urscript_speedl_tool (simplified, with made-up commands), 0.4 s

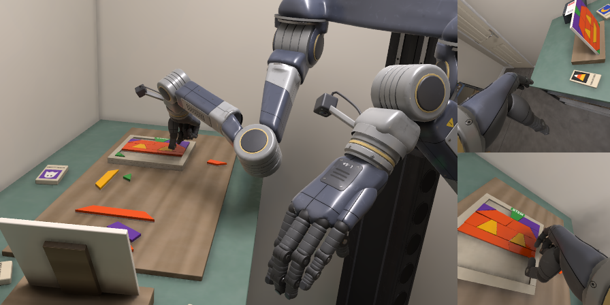R -118 464 1266, -7 100 2, 25 0 97, 14, tips 17 26 106, 17 67 108, 7 44 72, -10 41 63, -21 39 56. L 124 319 491, 0 100 0, 80 0 60, 96, tips 15 12 123, 21 -106 124, 4 -106 125, -13 -107 122, -28 -104 102. Base. Camera 517, 2 35 94, 100 -7 0

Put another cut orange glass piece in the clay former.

right: speedl(in_tool([-0.221, 0.016, 0.001, -0.03, 0.14, 0.25]), a=5)
right: rq_move(217)
right: set_thumb([0.000, 0.000, 0.000])
right: set_index([0.000, 0.000, 0.000])
right: set_middle([0.000, -0.002, 0.003])
right: set_ring([0.000, -0.002, 0.007])
right: set_little([0.000, 0.001, 0.003])
left: speedl(in_tool([0.000, 0.000, 0.000, 0.00, 0.00, 0.00]), a=5)
left: rq_move(0)
left: set_thumb([0.000, 0.000, 0.000])
left: set_index([0.000, 0.000, 0.000])
left: set_middle([0.000, 0.000, 0.000])
left: set_ring([0.000, 0.000, 0.000])
left: set_little([0.000, 0.000, 0.000])
set_base([0.000, 0.000, 0.000])
